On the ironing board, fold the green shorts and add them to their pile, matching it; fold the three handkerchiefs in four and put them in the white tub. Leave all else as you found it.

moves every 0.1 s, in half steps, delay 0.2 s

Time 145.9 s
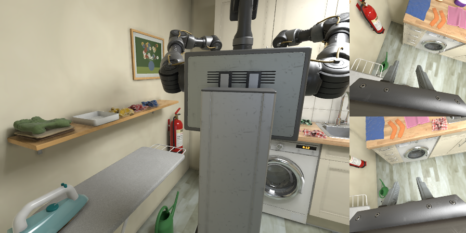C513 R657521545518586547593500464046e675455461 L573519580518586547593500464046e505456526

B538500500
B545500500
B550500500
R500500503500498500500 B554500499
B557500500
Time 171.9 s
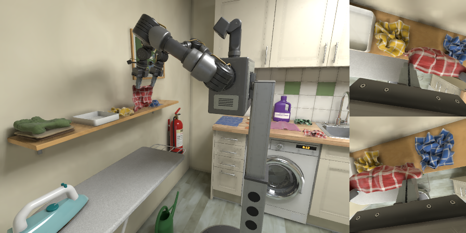C513 R459522583466594507541508591002e536452609 L442522544473594522545492589002e471450468

R522504465e506484488 L520504466
R523506464e510476483 L522506465
R527506462e506480484 L527506462498500501500
R530508459 L530508459
R530508456 L530508459
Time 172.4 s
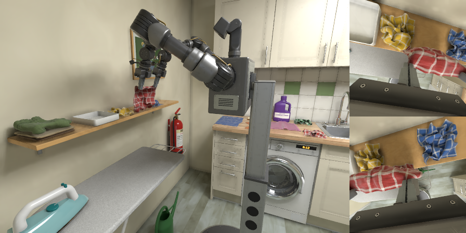C513 R466523574466594508541507591002e538448605 L447523536473594522545492589002e470449459

R529510455 L529510458
R528514453 L529512455
R528514456502500499500 L528514456
R519510472 L518510473
hold
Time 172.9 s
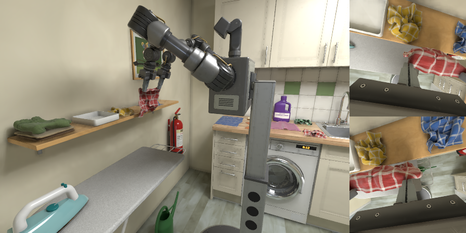C513 R474526563466594508541507591002e536447601 L456526524472594522545493589002e470450449

hold
hold
hold
hold
hold
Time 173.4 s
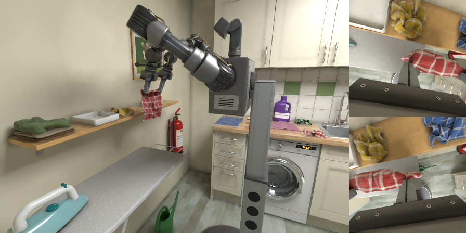C513 R476527560467594508541506591002e536447601 L457527522472594521545493589002e469450448

L502498499
hold
hold
hold
hold
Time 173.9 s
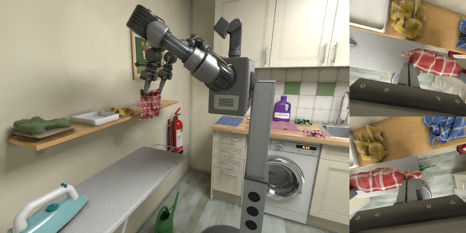C513 R475527560467594509541506591002e536447601 L457526522472594521545493589002e470450448

hold
hold
hold
hold
hold
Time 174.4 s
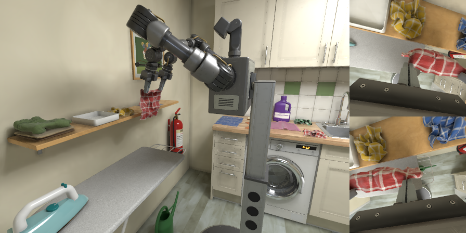C513 R475527560467594509541506591002e536447601 L457526522472594521545493589002e470450448

hold
hold
hold
hold
hold
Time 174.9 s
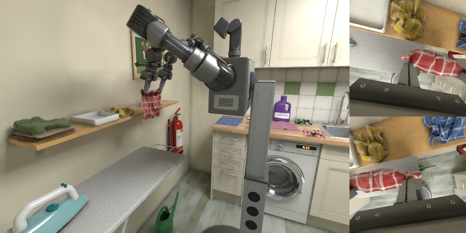C513 R475527560467594508541506591002e536447601 L457526522472594521545493589002e470450448

hold
hold
hold
hold
hold
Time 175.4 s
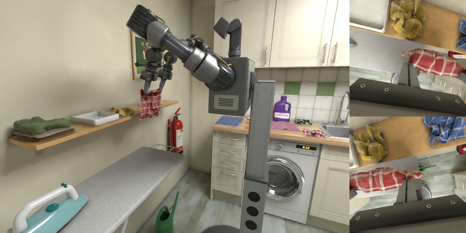C513 R475527560467594508541506591002e536447601 L457526522472594521545493589002e470450448

hold
hold
R504520478 L505520477499500498500
R509540457499500498500 L509542454498500497500
R511550446498500497500 L508550445e489524461
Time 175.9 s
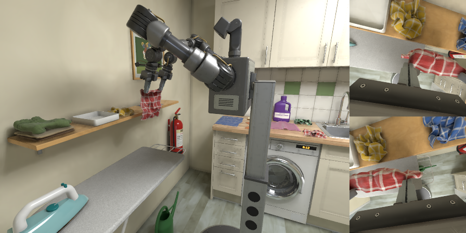C513 R476527560466594508541506591002e535448600 L457527522472594521545493589002e469451447

R510550444498500497500 L507550444498500497500
R509548450498500497500 L509548450498500494500
R512548458498500497500 L510548456
R511548463498500497500 L511548460498500497500
R512548465498500497500e476524470 L512548462
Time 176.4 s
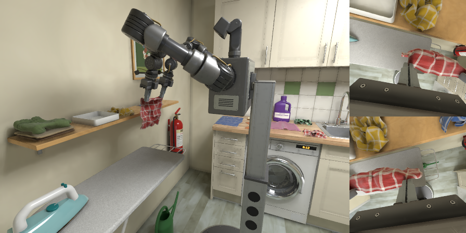C513 R478540546469595507541507591002e527455591 L460540508476595520545493589002e466458436

R513546466498500497500 L512546465498500497500
R512546469498500497500 L511546468498500497500
R513548474498500497500 L513546474498500497500
R514548478498500497500 L514546478498500497500
R515546482498500497500 L515546482498500497500e490526497
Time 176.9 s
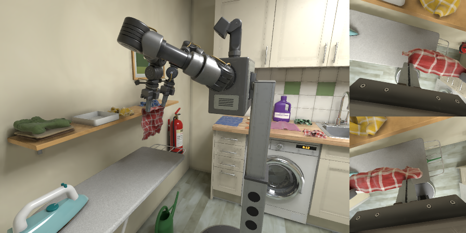C513 R482553537472596505541507591002e521463585 L463553499478596518545493589002e463467431

R517546486498500497500 L517546486498500497500e488526501
R518546485 L517546486e488530501
R517546486499500498500 L517548486500500497500e488532501
R517548486500500497500 L517548486500500497500
R515546487500500497500 L517546486498500497500
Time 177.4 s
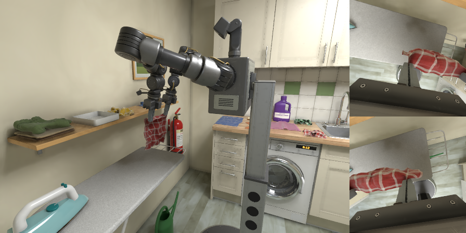C513 R486566533475597504542507591002e517472581 L467566494481597517545494589002e460475431

R514544488498500497500 L514544488
R511544492 L511544492499500498500
R508540494499500498500 L508540494500500497500
R505538497499500498500 L505538497
R500536500500500500500 L499536498501500502500
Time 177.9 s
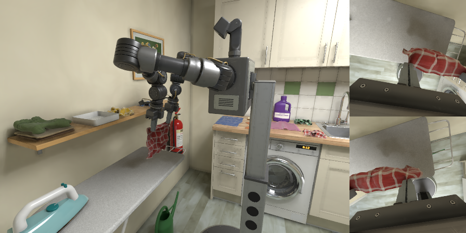C513 R489578529477597503542507591002e514481579 L471578491483597516545493589002e457485432

R492534503501500504500 L494534502501500504500
R486532508503500508500 L486532508502500506500
R479528512503500508500 L479530512505500507500
R475528513503500505500e495538506 L475528513505500507500
R470528514503500505500e496538508 L470528514502498506500
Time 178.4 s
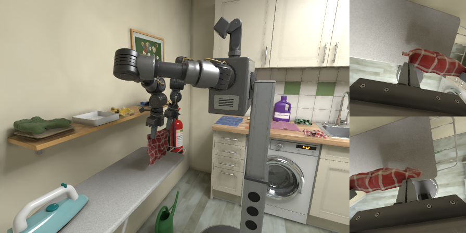C513 R487588530475597504542507591002e512488578 L469588492481597517545493589002e456493433

R470528516503500508500e496530505 L469528515502498506500
R470528516503500508500e497526502 L470528516503500508500
R472528515503500508500e497536502 L472528515506500508500
R472530512504500509500e499544508 L472528515506500508500
R472530515504500509500e497540507 L470528514504500509500
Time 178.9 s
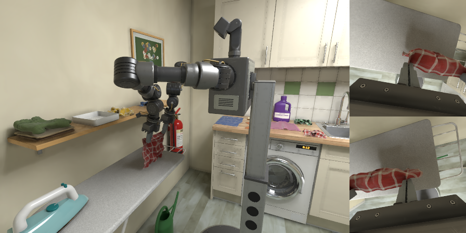C513 R479595534469595507541506591002e511497579 L461595496475595519545494589002e455501433

R468530518504500509500e501540509 L469530515504500509500
R466530517504500509500e501546512 L467530516504500509500
R466530517504500509500 L467530519506500508500
R466528517504500509500 L467528519506500508500
R466526517504500509500e502534503 L466526517504500509500e501520504
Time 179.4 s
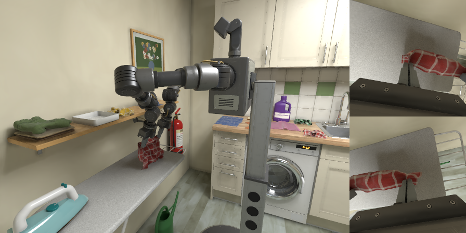C513 R471604538462592511541506591002e512509581 L452604499468592523545494589002e455509433

R466528517504500509500e506542508 L466526517504500509500
R467526519504500509500e505538504 L467526519504500509500
R467524519503500508500e506536505 L468526518503500508500
R467524516503500508500e507536507 L467524516505500507500
R467522516503500508500e507530503 L467522516505500507500
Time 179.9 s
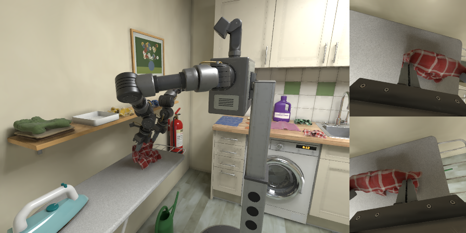C513 R461611543455588514540506591002e513518581 L443611504460588526546494589002e455515435

R467520516503500508500e504522499 L467520516505500507500
R467520516503500508500e505526497 L467520516503502508500
R467522516503500508500e507532500 L466520517503502508500
R468520518503500508500e506528498 L467520519505500507500
R467518519503498508500e505520494 L467518519505500507500
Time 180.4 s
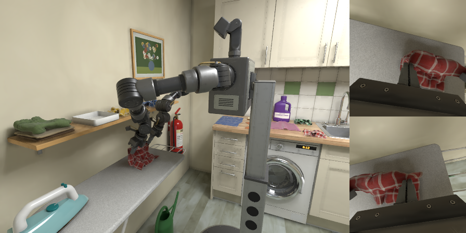C513 R452617547449585517540506592002e514526581 L434617508455585529547494588002e456520437

R466516517503498508500e505524494 L467518516503500508500
R469516515503500508500e509528496 L470516514503500508500
R483510510e506520498 L483508510
L493502505
R500498500
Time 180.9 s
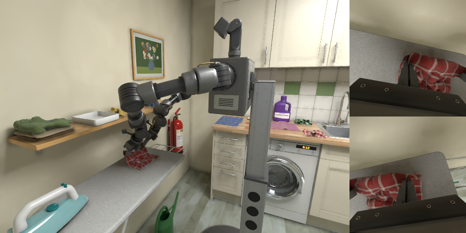C513 R443622551444581519539506592002e516532580 L425622513450581531547495588002e456524441

hold
hold
hold
R501500502 L500500497
R502500503 L499500496
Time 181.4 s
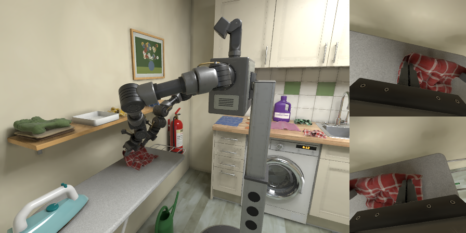C513 R443622551444581519539506592002e516532580 L425622513450581532547494588002e456524441

R503500505 L499500496
R503500505 L499500496
hold
hold
R517480496500500497500 L515480490499498498500
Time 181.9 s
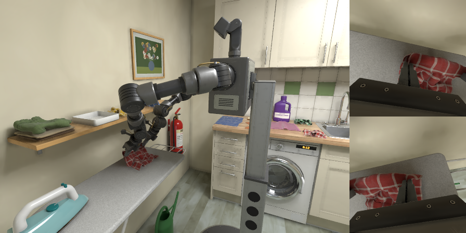C513 R444622552444581518539506592002e516532581 L424622512450581532547494588002e456524440

R532460487498500494500 L532460482498498497500
R539452482498500494500 L538450481497500495500
R539452482498502494500 L537450479497500495500
R537452483498502494500 L536450482495500493500
R534450486497500492500 L532450482495498493500
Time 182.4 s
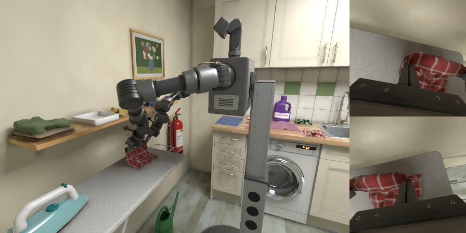C513 R451613548447583517539506592002e515527585 L432613509453583531547494588002e456518435

R532450487497500492500 L528448485495498493500
R529450489497500492500 L530448486495500493500e496454498
R529450489498500494500 L530448486497500495500e497452500
R529448489498500494500e493452497 L528448488497498495500
R529448489497502492500e490430493 L526446489495498493500
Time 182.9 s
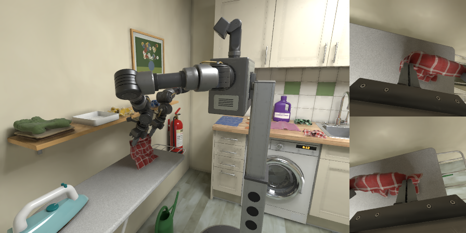C513 R459599545451586515539507592002e514519588 L440599505458586528547494588002e455507432

R527448490497500492500e493420493 L527446490495500493500
R526448492497500492500e496416491 L525446490495500493500
R526446492497500492500e497414490 L523446491495500493500
R527448493497500492500e502424489 L526446492495500493500
R525446494498500494500e505426494 L524446493497500495500
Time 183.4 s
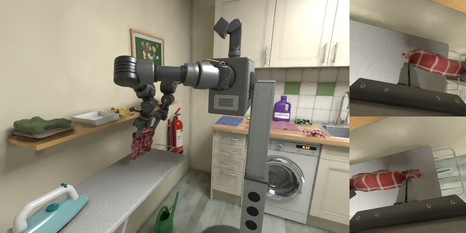C513 R466585542457589512540507591002e512498586 L447585502463589525546494589002e455495433

R524446495498500494500e510428493 L523446494498498494500
R524446495498500494500 L523446494498498494500
R523446494497500492500 L521444492495500493500
R519448496e511452502 L520448493
R513468498499502496500e509462496 L512468496498500497500
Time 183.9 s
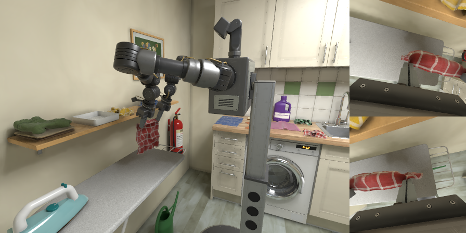C513 R473571540462592510540507591002e515482586 L454571501468592524546493589002e458483432

hold
R500500500
hold
hold
L500500500
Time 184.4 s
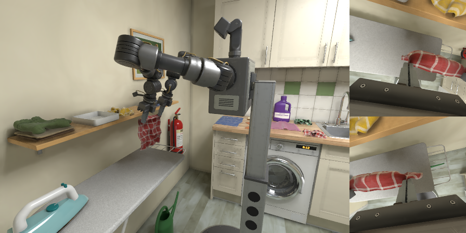C513 R474566540463593510541506591002e516476585 L455566500469592523546493589002e458479432

hold
hold
hold
hold
hold
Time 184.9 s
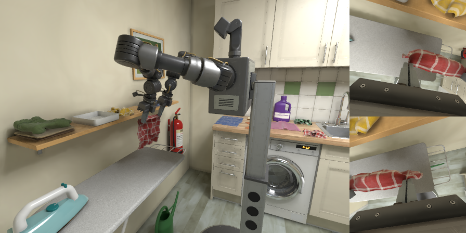C513 R474566540463593510541506591002e516476585 L455566500469592523546493589002e458479432

hold
hold
R500388503 L498386501
R498278501 L497276502e567354463
R509302499 L508302497
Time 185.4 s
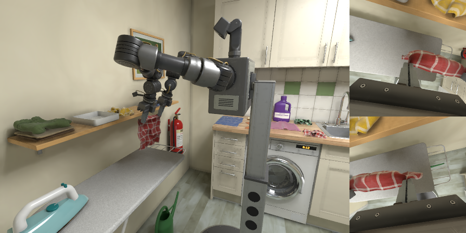C513 R473558540463593510541506591002e518471586 L454558500470592523546493589002e461474430

R516416498 L515416497
R501562502 L501562502
R483694504e444616500 L483694504e439608538
R479702505e446620496 L478700503
R485512503e500500503 L486512500
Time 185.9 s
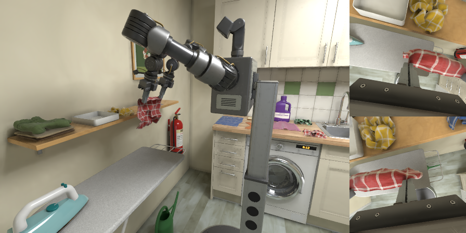C513 R476550540463592510541506591002e520467586 L457550500469592522545494589002e463469429

R504322499e552386505 L503320498
R531304495 L530302494
R543408492 L543404492
R523560494 L523558494
R490690500 L490690500e432616546
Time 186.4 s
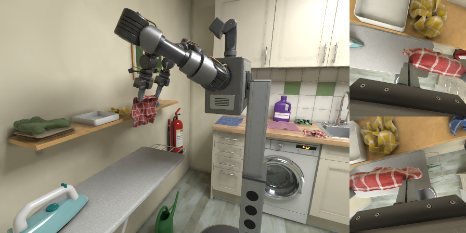C513 R475533540463593510541507591002e526454585 L456533501469592523546493589002e469457425

R466744507 L466744504e429646548
R464664511 L464662508
L489556505
R522498499
hold
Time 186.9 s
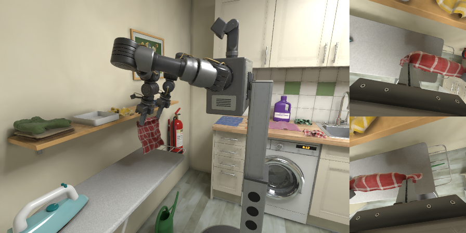C513 R469570541465593510541506591002e515478585 L450571501471593522545493589002e458480432

hold
hold
R498504497500500500500
hold
R473518517
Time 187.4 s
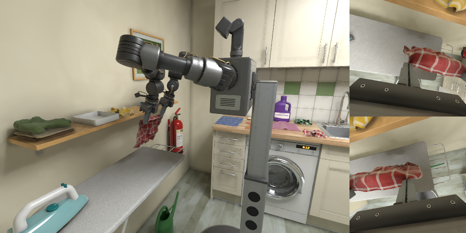C513 R478567538462592510540506591002e516478585 L459567498468592523546493589002e458480432

hold
hold
L514494492
hold
hold
